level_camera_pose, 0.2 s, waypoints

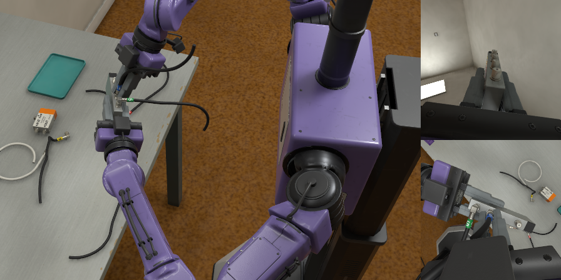R -159 900 858, -45 85 -26, -67 -13 73, 10. L -178 939 855, -20 0 98, -95 -26 -19, 24. Camera 2049, 3 78 63, 100 -4 0
R460725465455585474433487573010 L455735464480500598405474481024

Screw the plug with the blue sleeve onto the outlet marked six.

R460725465455586474433487573000 L455735464480499598405474480000
